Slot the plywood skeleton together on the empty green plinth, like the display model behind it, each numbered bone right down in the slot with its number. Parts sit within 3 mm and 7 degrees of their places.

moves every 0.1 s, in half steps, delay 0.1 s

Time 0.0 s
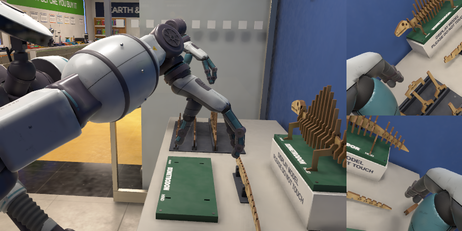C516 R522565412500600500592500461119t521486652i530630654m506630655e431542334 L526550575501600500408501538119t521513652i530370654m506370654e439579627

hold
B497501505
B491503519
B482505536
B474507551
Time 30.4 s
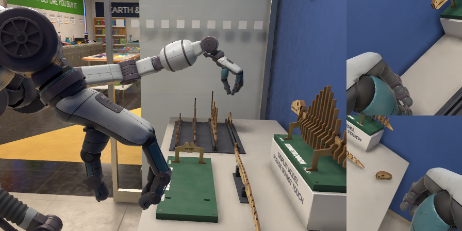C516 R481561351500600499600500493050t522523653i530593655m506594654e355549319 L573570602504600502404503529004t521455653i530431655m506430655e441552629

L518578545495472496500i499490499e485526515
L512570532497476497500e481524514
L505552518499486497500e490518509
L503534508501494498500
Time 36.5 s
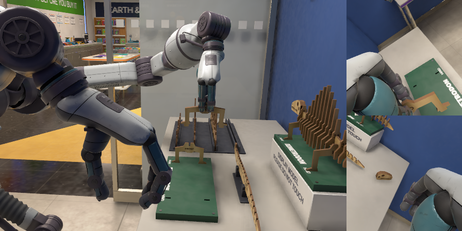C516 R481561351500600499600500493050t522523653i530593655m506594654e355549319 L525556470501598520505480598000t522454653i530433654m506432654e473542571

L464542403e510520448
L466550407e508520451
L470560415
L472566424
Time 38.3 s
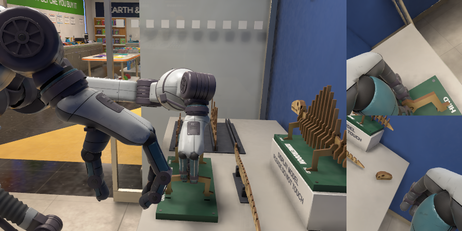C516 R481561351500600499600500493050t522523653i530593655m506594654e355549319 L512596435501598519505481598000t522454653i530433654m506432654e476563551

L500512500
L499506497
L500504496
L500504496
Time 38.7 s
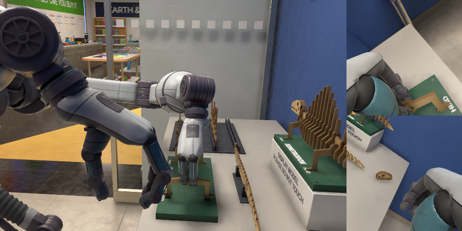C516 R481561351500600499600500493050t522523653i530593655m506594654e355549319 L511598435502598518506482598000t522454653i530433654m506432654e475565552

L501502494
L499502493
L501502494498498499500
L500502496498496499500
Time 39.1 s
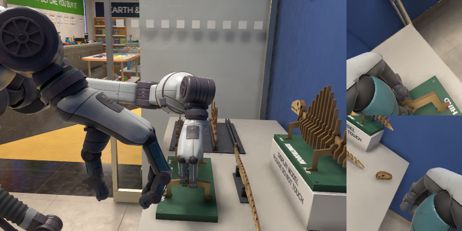C516 R481561351500600499600500493050t522523653i530593655m506594654e355549319 L511599434502598518506482598000t522454653i530433654m506432654e475565551

L499502497500498500500
L499502497500504500500
L499500497500506500500
L500500500497506501500
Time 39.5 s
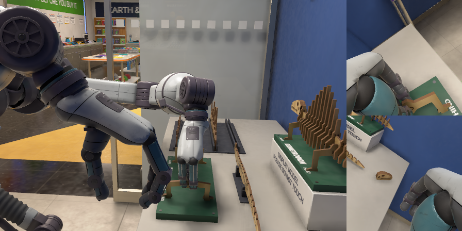C516 R481561351500600499600500493050t522523653i530593655m506594654e355549319 L511600433502598518507482598000t522454653i530433654m506432654e475565550

L501500507493500501500
L503500514487496501500i499514494m500508496
L502500520480498502500
L502502525475500502500
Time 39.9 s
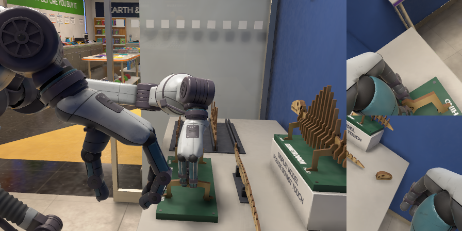C516 R481561351500600499600500493050t522523653i530593655m506594654e355549319 L512599434502599511507489599000t522453653i531433654m506432654e475568554

L501504527473500501500
L500504524475500502500e482540556
L502506516484500502500
L501506507
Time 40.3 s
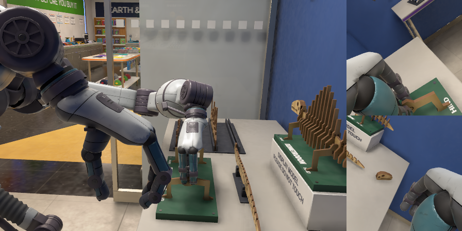C516 R481561351500600499600500493050t522523653i530593655m506594654e355549319 L512600438501600494507506600000t522453653i531433654m506432654e472577565

L498508499499500502500
hold
L500504500
hold
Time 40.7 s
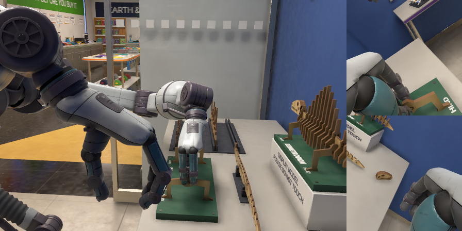C516 R481561351500600499600500493050t522523653i530593655m506594654e355549319 L512601439500600491507509599000t522454653i531433654m506433654e471578567

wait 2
Lt502484494i499510496m501506497
Lt501495498i499503499m500502499
Lt500501500i500499500m500499500
hold
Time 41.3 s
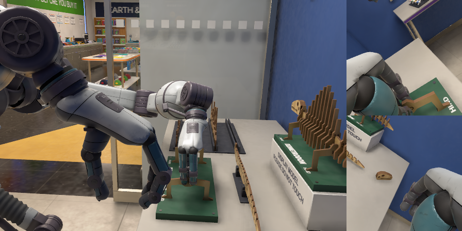C516 R481561351500600499600500493050t522523653i530593655m506594654e355549319 L512601439500600491507509599002t522455653i530433654m506432654e471578567

Li501499500m500499500
Lt500501500i500499500m500499500
Lt500502500i500497500m500497500
Lt500507500i500492500m500491500
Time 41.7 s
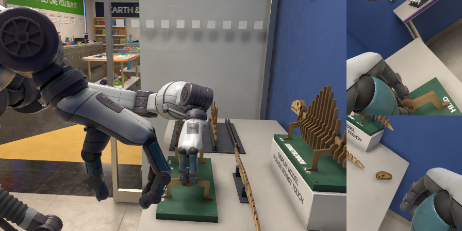C516 R481561351500600499600500493050t522523653i530593655m506594654e355549319 L512601439500600491507509599005t522456653i531431655m506430654e471579567

Lt500510500i500489500m500489500
Lt500511500i499488500m500488500
Lt500510500i499490500m500490500
Lt500505500m500494500
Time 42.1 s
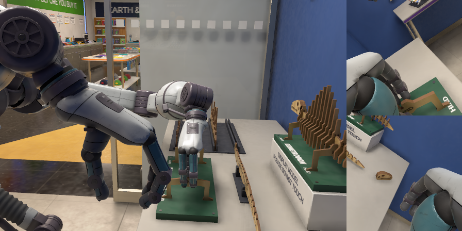C516 R481561351500600499600500493050t522523653i530593655m506594654e355549319 L512601439500600491507509599028t522467653i530419654m506418654e471579567

hold
hold
L500496500i500499500
L500480500
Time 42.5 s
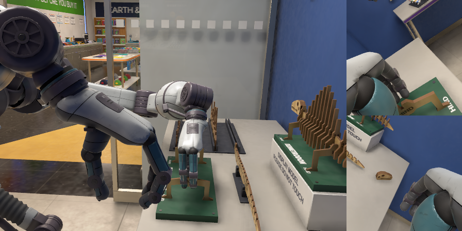C516 R481561351500600499600500493050t522523653i530593655m506594654e355549319 L512601439500600491507509599035t522470653i530414654m506414654e471579567

L500460500
L504446502500496500500
L507442503500488500500
L518452508500478500500
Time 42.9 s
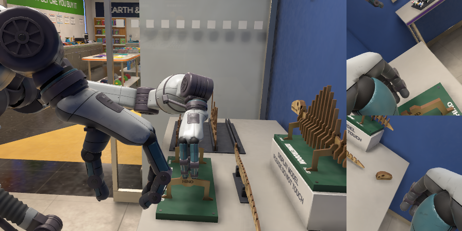C516 R481561351500600499600500493050t522523653i530593655m506594654e355549319 L512592439500600491504509600036t522470653i530414654m506414654e472575567

L527464512500470500500e503466519
L534480517500464500500
L537486516500462500500
L537494516500464500500
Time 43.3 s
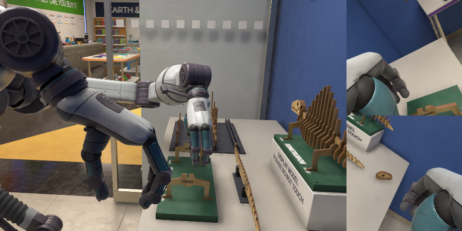C516 R481561351500600499600500493050t522523653i530593655m506594654e355549319 L518585442502600492481508598036t522470653i530414654m506414654e472568570

L538498517500464500500
L538502519500464500500
L538504519501464498500
L538506517501464498500e498488510
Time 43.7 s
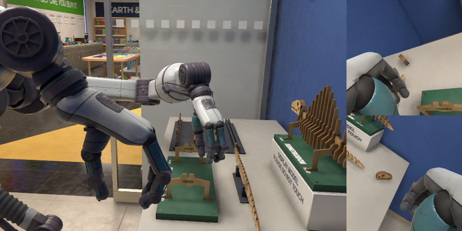C516 R481561351500600499600500493050t522523653i530593655m506594654e355549319 L527585446503600493455508589036t522470653i530414654m506414654e472566573

L537508516501462498500e499486508
L537508516500462500500e500490504
L538508519500464500500
L538510519501464498500
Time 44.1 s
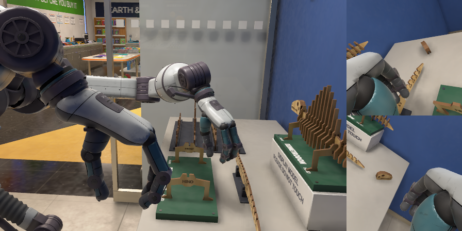C516 R481561351500600499600500493050t522523653i530593655m506594654e355549319 L535587450504600494432507573036t522470653i530414654m506414654e472564574

L537510516501464498500
L537510516501464498500
L537510516501464498500
L537512516502462501500e503494484
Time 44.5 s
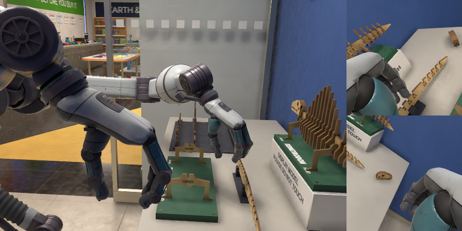C516 R481561351500600499600500493050t522523653i530593655m506594654e355549319 L543589454506600495415507552036t522470653i530414654m506414654e472563573

L537514516502462501500e504490480
L537514516501464498500e505494478
L535518515503464499500e506498476
L535520515502464501500e506500472
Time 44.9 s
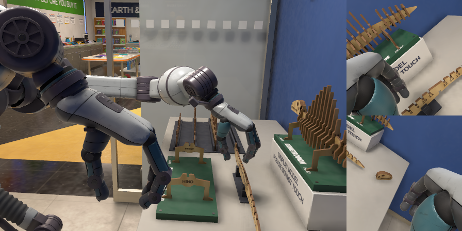C516 R481561351500600499600500493050t522523653i530593655m506594654e355549319 L551591457506600497404506527036t522470653i530414654m506414654e473562569

L536522513502468501500e506500472
L531524514501478498500
L520528509501488498500
L511520505
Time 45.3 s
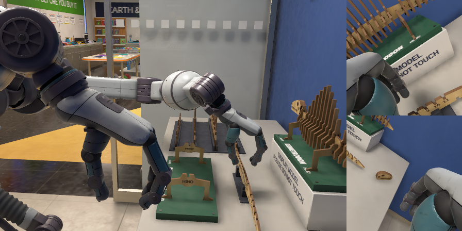C516 R481561351500600499600500493050t522523653i530593655m506594654e355549319 L558596461506600499400506507036t522470653i530414654m506414654e474563564

L504510502502498501500
hold
hold
hold
